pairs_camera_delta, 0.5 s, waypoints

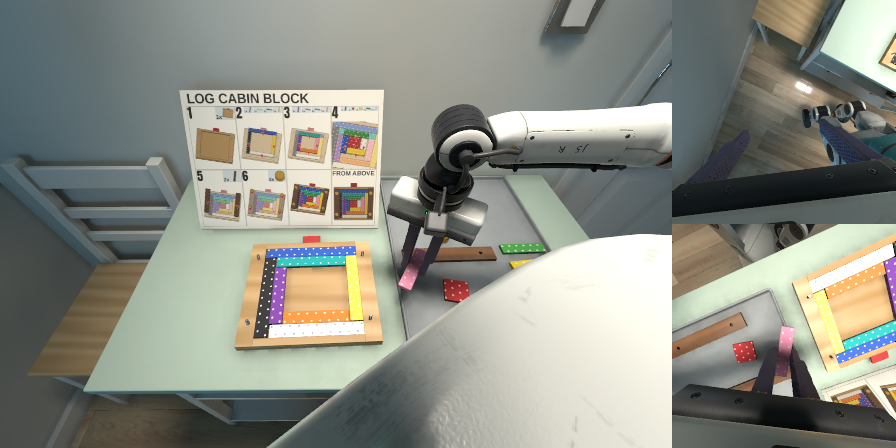R 146 73 534, 0 67 74, -87 -37 33, 22. L -439 256 61, 0 67 74, 82 -42 38, 128. Base. Head -34 48. Camera 524, 0 -67 -74

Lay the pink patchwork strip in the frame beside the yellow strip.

R: position x=-105 y=+6 z=-1 rotation rx=+0.3 ry=-17.1 rz=-19.1 grip=-22 | L: position x=+0 y=+0 z=+0 | base forward=+0 left=+0 turn_left=+0.0 | head pan=+0.1 tilt=+0.0
